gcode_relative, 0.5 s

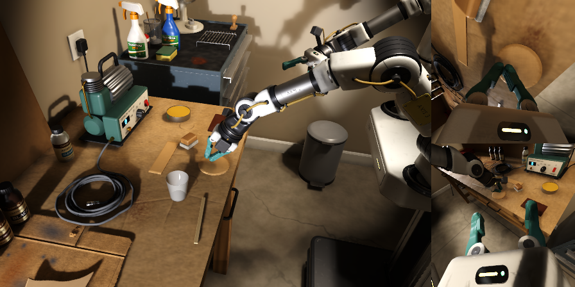R 428 -44 1105, 68 67 -29, 72 -69 10, 72. L 622 195 932, 50 2 -86, -86 -3 -50, 0. Camera 449 905 1500, 18 -79 -59, -97 -24 2

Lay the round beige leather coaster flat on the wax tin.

T1 G91 G1 X0.0 Y-0.4 Z0.0
T2 G91 G1 X-8.3 Y-0.7 Z-16.1
